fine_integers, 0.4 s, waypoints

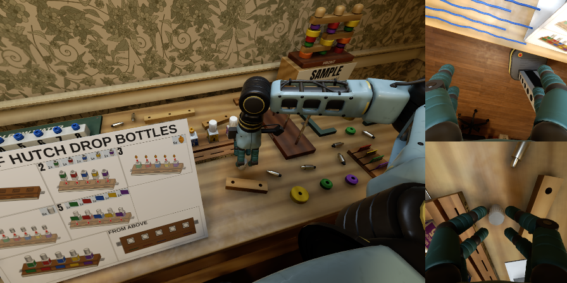R 385 -305 50, 0 0 -100, -88 47 0, 24, tips 19 -20 131, 19 20 131, -19 20 131, -19 -20 131. L 328 403 242, 0 0 -100, 0 -100 0, 112, tips 19 66 131, 19 -66 131, -19 -66 131, -19 66 131. Base. Head -30 48. Camera 120 -40 519, 58 -34 -74, -51 -86 0
38496,-30544,4973,16155,-26943,-16,2434,1858,-2024,13116,1857,2031,13104,-1857,2044,13113,-1857,-2011,13093,32826,40303,24188,31401,1,-27,11170,1857,6607,13106,1857,-6614,13101,-1857,-6613,13102,-1857,6608,13104,0,0,0,-5309,8295

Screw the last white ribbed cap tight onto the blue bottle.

38412,-30606,3093,16053,-27014,-77,1329,1858,-1429,13117,1857,1531,13104,-1857,1544,13113,-1857,-1511,13093,32893,40414,24124,31401,5,-12,11170,1857,6607,13106,1857,-6614,13101,-1857,-6613,13102,-1857,6608,13104,18,19,-8,-5192,8296
